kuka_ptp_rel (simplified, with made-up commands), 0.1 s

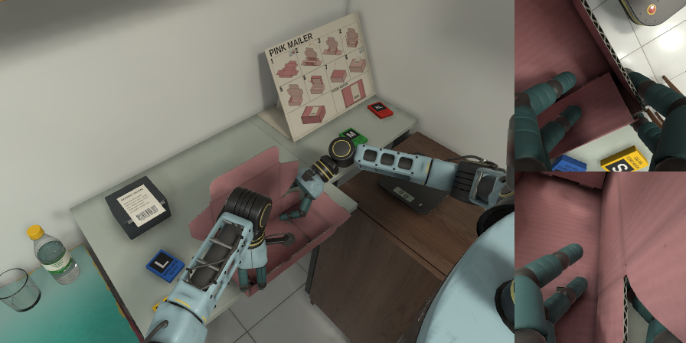R joints 22 47 -33 85 109 -59 -6, 505 -166 885, 22 83 -51, 96 -8 28, 30, tips 19 -23 131, 19 23 131, -19 23 131, -19 -21 130. L joints 65 18 -79 94 68 -96 33, 425 20 902, -2 3 -100, -77 63 4, 44, tips 19 30 131, 19 -30 131, -19 -27 131, -19 31 131. Torso joints 729. Base. Camera 135 288 1639, 49 -49 -72, -72 -70 -1

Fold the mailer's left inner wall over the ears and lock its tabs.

R: GRIP(27.3)
L: GRIP(29.3)
L: SET_middle({middle_x 0.0, middle_y -1.0, middle_z 0.0})
L: SET_ring({ring_x 0.0, ring_y -1.4, ring_z -0.1})
